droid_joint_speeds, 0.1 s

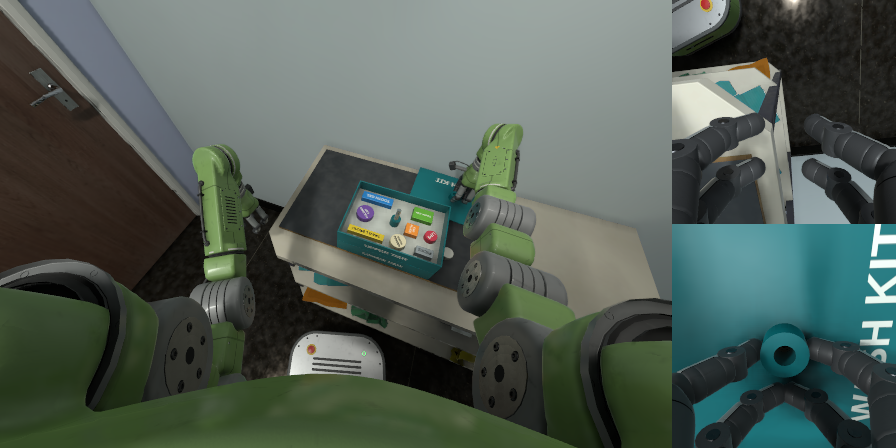R joints 21 54 9 31 141 115 142, 652 -417 40, 0 -1 -100, 93 -37 0, 26, tips 19 -20 146, 18 22 146, -18 5 146, -18 -5 146. L joints 15 -23 86 50 120 148 -11, 465 297 83, 0 -1 -100, 44 90 -1, 27, tips 19 21 146, 18 -22 147, -18 -22 147, -18 22 146. Torso joints 663. Base. Camera 103 4 695, 52 4 -85, 7 -100 0

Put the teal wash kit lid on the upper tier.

[0.00, -0.02, 0.11, 0.02, -0.09, 0.16, -0.08, 0.91, 0.000, 0.000, 0.000, 0.000, 0.000, 0.000, 0.000, 0.000, 0.000, 0.000, 0.000, 0.000, 0.00, 0.00, 0.00, 0.00, 0.00, 0.00, 0.00, 0.79, 0.000, 0.000, 0.000, 0.000, 0.000, 0.000, 0.000, 0.000, 0.000, 0.000, 0.000, 0.000, 0.000, 0.000, 0.000, 0.00]
